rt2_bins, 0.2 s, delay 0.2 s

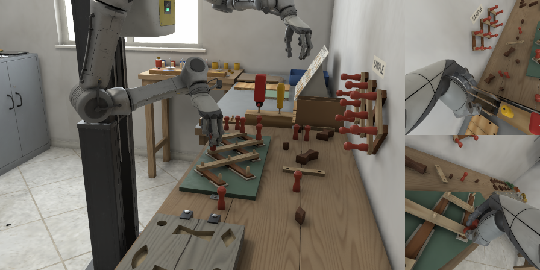R 291 -164 889, 2 -8 -100, 50 -86 8, 8, tips 17 39 133, 26 63 135, 6 65 134, -11 46 60. L 562 249 1108, 0 0 -100, -71 71 0, 46, tips 13 -20 134, 26 -82 135, 6 -81 135, -11 -43 71. Camera 413 -1218 1275, -14 94 -33, 99 14 0

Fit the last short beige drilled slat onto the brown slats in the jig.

0 128 128 138 128 128 128 147 127 124 129 128 133 129 129 134 129 128 127 131 128 128 128 128 128 128 143 128 128 128 128 128 128 128 128 128 128 128 128
